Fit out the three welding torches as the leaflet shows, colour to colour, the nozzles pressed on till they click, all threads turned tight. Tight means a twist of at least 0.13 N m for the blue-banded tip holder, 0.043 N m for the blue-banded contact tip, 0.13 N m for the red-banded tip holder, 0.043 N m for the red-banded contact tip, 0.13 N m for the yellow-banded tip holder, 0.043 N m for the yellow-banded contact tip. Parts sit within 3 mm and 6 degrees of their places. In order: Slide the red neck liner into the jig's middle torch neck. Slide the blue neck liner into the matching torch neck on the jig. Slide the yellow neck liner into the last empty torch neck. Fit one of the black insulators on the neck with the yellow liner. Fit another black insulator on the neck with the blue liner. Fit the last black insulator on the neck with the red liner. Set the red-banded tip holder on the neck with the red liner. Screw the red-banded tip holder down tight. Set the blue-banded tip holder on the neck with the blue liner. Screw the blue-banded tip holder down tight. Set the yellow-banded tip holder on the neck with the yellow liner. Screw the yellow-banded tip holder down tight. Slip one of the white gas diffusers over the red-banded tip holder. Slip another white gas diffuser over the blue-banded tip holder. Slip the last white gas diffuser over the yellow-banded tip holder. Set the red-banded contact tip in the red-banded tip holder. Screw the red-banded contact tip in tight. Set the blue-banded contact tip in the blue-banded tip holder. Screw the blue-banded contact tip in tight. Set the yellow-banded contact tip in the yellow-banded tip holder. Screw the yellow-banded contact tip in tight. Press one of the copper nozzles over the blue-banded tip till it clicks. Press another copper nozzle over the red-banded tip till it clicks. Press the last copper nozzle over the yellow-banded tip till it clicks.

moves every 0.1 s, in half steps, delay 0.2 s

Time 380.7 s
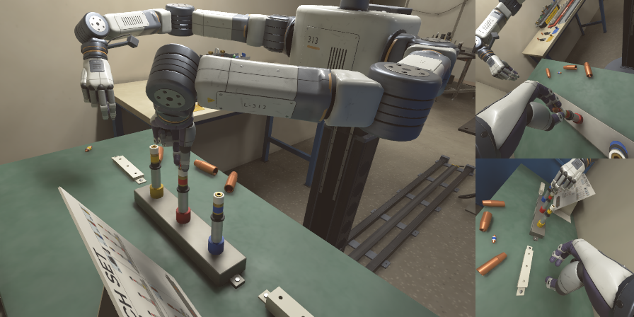C529 R417583457501600500536500407030t515524624i524569625m506569625r490540566l479539559e453530543 L478580390501600500531500405011t520466625i524439626m506441625r490457557l478458551e562533362

L500498502500410502500l500501504e552438481
L500500502502416502500r500501505l501500504
L500500502502420502500m501500500r500500502e516428504
L502502502502422500500r500500502
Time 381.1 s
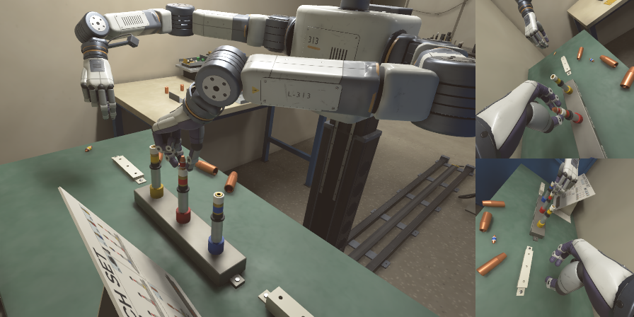C529 R417583457500600500536500407030t515524624i524569625m506569625r490540566l479539559e453530543 L478580390501600500584499446016t516469625i524438626m506438625r490460563l479461557e576526355

L500500502500422500500l500500501e492474508
L500500502500420500500e484520502
L498500502500414500500
L498500500500406500500
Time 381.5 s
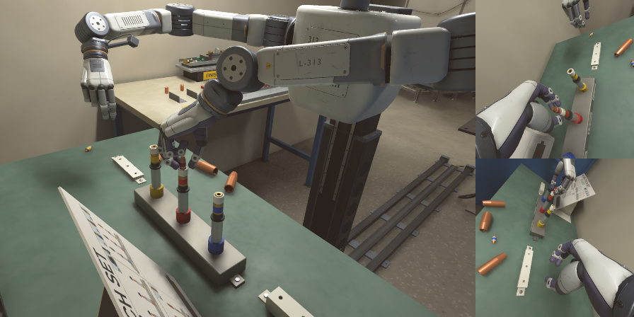C529 R417583457500600500536500407030t515524624i524569625m506569625r490540566l479539559e453530543 L479580390500600500600500498016t516469625i524438626m507438625r490460566l479461559e577514356

L496500500500406500500
L498500502500418498500
L500500502498442498500
L500500500498470498500
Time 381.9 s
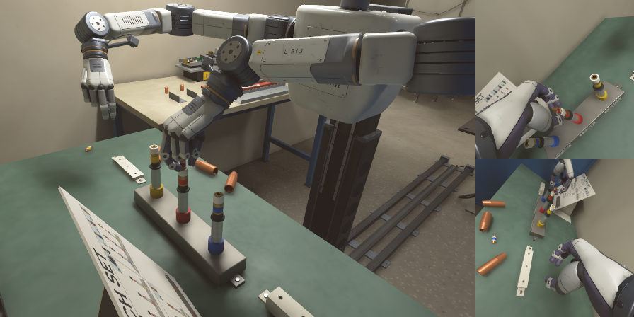C529 R417583457500600500536500407030t515524624i524569625m506569625r490540566l479539559e453530543 L478580390499600501583500556016t516469625i524438626m507438625r490460566l479461560e569517360

hold
hold
hold
hold
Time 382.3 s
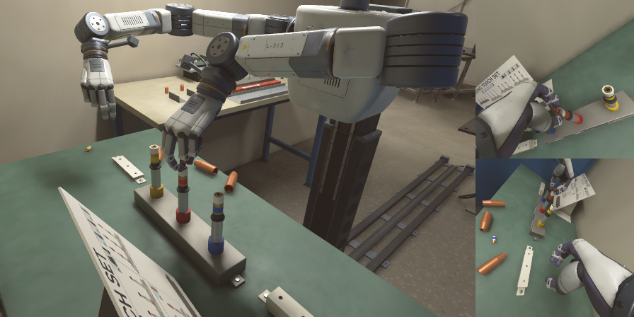C529 R417583457500600500536500407030t515524624i524569625m506569625r490540566l479539559e453530543 L478580390499600500565500576016t516469625i524438626m507438625r490460566l479461560e563516363

L500500500
L500502500
hold
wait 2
Lt499495500i499506500m500505500
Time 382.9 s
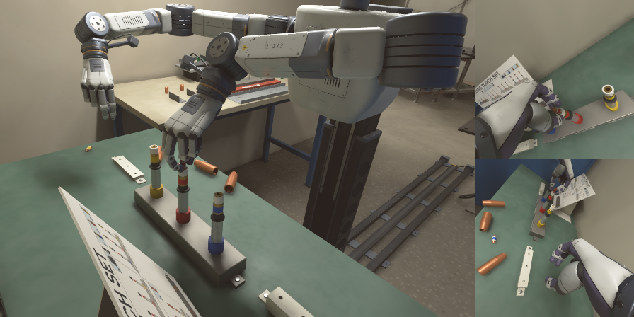C529 R417583457500600500536500407030t515524624i524569625m506569625r490540566l479539559e453530543 L478580390500600500565500576016t516469625i524438626m507438625r490460566l479461560e563516363

L500498500
L500498500500502500500t500495500i500506500m500505500
L500498500500506500500t500495500i500506500m499500500
L500500500500514500500t500499499i500502499m500501499
L502500500500526500500t501494498i499503498m499504498r500500499l500500499
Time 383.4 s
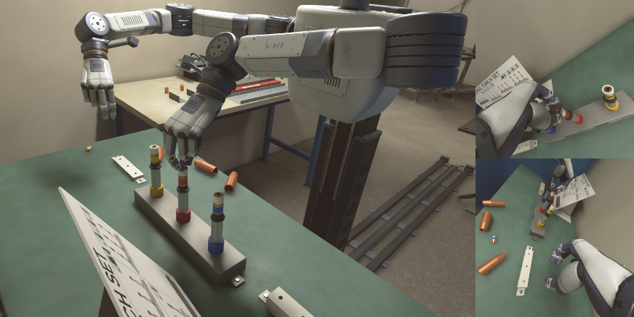C529 R417583457500600500536500407030t515524624i524569625m506569625r490540566l479539559e453530543 L478580390500600500565500576007t515464625i524443626m507442626r490460566l479461560e563516363

L502500500500544500500t501490496i499504497m500507497r500500497l500500497
L502500500502564500500t501491497i499504498m500505498l501500497e547504473
L502500498502580500500r500500497
L500498500500586502500t499492497i499504499r500500497l501499498
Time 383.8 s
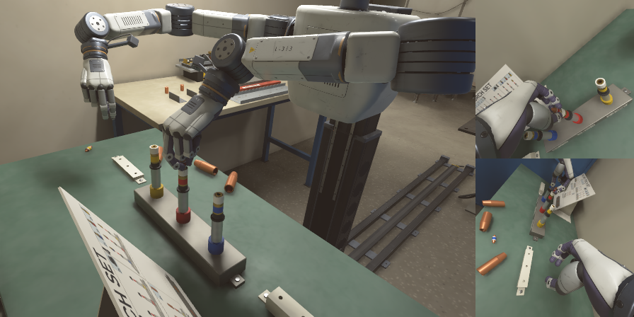C529 R417583457500600500536500407030t515524624i524569625m506569625r490540566l479539559e453530543 L478580390500600500581500558003t516463624i524445625m506444625r490460565l479461558e567517361

L500498500500586502500t498491497i498506498m500504498r500500497l501500498
L500498500500584502500t497490497i498507498r500500497l500500498
L500498500500582500500r500500497l500500498
L498498502500580500500t495490496i499508497m500502499l500500498
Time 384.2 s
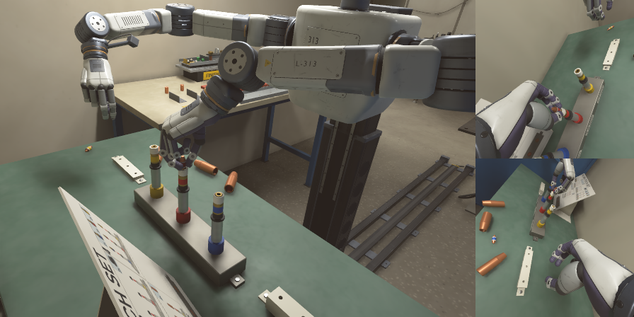C529 R417583457500600500536500407030t515524624i524569625m506569625r490540566l479539559e453530543 L478580390500600500600500503002t518462624i524443625m506445624r490460561l479460555e576520356

L498498502500584500500t494491496i499509497r500499497l500499498e484558502
L498498502500588500500
L498498502500592500500t493491496l500499498
L498498502500596500500
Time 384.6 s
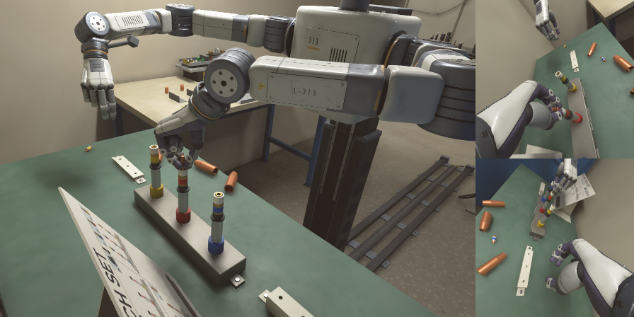C529 R417583457500600500536500407030t515524624i524569625m506569625r490540566l479539559e453531543 L478580390500600500586500449001t519461623i524443625m506447624r491460558l479460553e577528355

L498498502500594500500t494490497m500499501r499499499l500499499
L498498504500596500500e421504550
L500498504500588500500i497510497m501497502r499499499
L500498504500574498500e431484553
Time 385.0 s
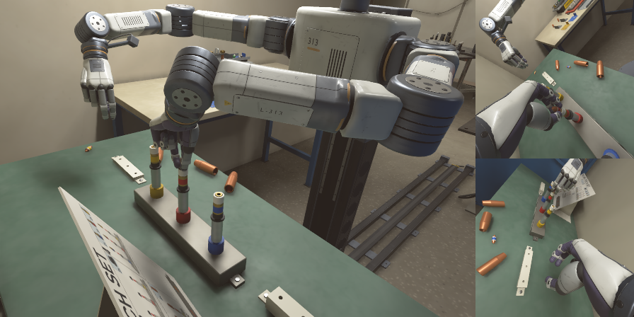C529 R417583457500600501536500407030t515524624i524569625m506569625r490540566l479539559e453531543 L478580389500600500537501407000t514461623i525443626m506449623r490459557l478459551e566537360

L502498504498554498500t500489496i497512496m501497501r500498499
hold
Lt502488496m500499501
L504500500498502498500
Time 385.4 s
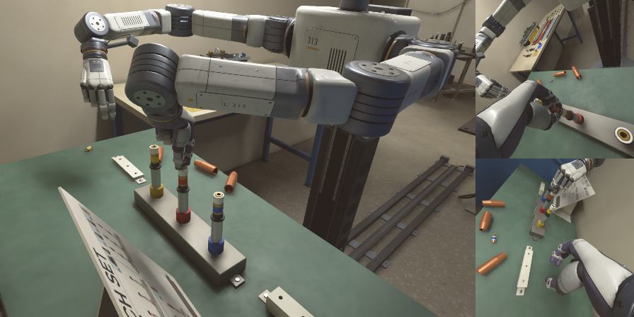C529 R417583457500600500536500407030t515524624i524569625m506569625r490540566l479539559e453531543 L477580390499600501492501400001t512461624i524443626m506448624r490458556l478458551e553535369

hold
Lt503488496
Lt502493498i499506498
Lt500499500i500501500m500499500
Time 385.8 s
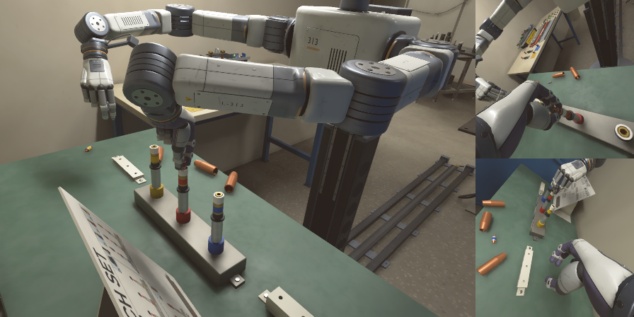C529 R417583457500600500536500407030t515524624i524569625m506569625r490540566l479539559e453531543 L477580390500600501491501400000t512462624i524444626m506449624r490457556l478458551e551535370

L504500500498492498500t500502500i500498500m500498500
L504500500498476498500t500504500i500496500m500495500
L504502498498454498500t501506500i500493500m500491501r500501502l500501501
L504502498498426498500t502506500i499495499m500490501r500502504e569502449
L504500498500406500500t503503500i499498499m500494501r500503505l501502505
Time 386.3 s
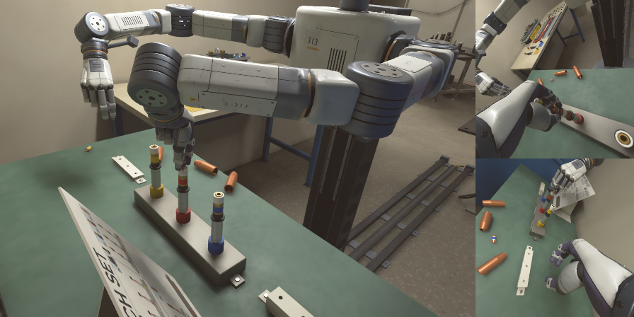C529 R417583457501600500536500407030t515524624i524569625m506569625r490540566l479539559e453531543 L477580390500600501502501400007t511465624i524441626m506446624r490457556l478458551e553535369

L504498500500398500500t502500500r500501506l501501504e589482446
L504500502500400500500i500501500l501502504
L502498502500406502500t501499500r500499503l501501503e563448471
L502502502500412502500r500500502
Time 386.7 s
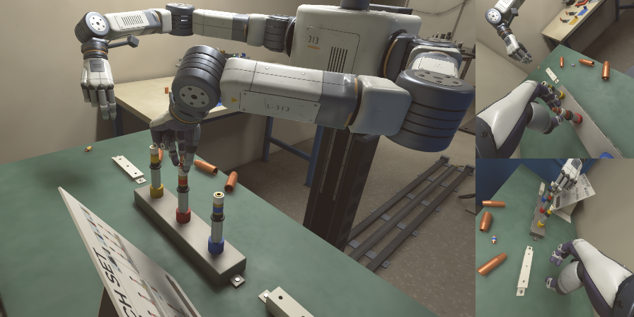C529 R417583457500600500536500407030t515524624i524569625m506569625r490540566l479539559e453530543 L478580390501600500561500421016t514469624i524437625m506438625r490459562l479460556e568534359

L502500500500418500500r500500502l500500502e524434496
L502500502500420500500
L500500502500420500500r500501501e498474504
L500500504500416500500r500501501l500500501e486524502
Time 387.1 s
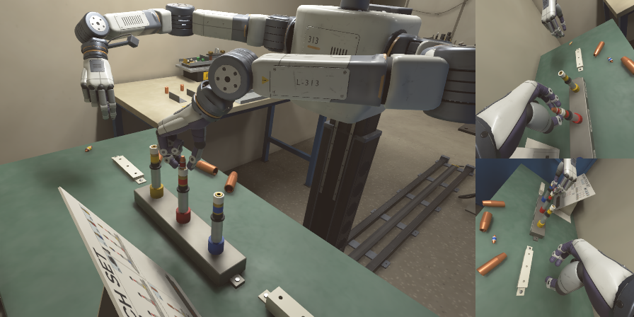C529 R417583457500600500536500407030t515524624i524569625m506569625r490540566l479539559e453530543 L478580390501600500595500470015t515468624i524438625m506438625r490459565l479461558e578523355

L498502502500410500500
L498500500500402500500
L498500500500402500500
L498500502500414500500
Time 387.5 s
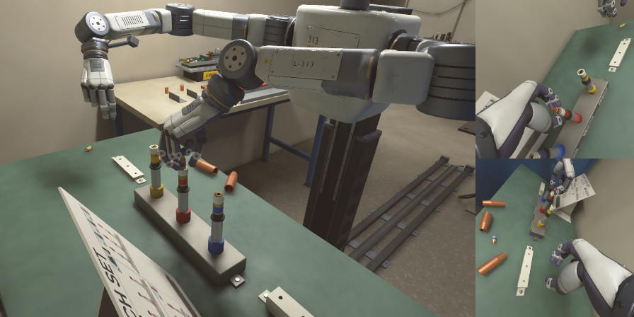C529 R417583457500600500536500407030t515524624i524569625m506569625r490540566l479539559e453530543 L478580390500600500596500529015t515468624i524438625m506438625r490460566l479461559e576523356

L498500500498432500500
L500500500498462498500
hold
hold
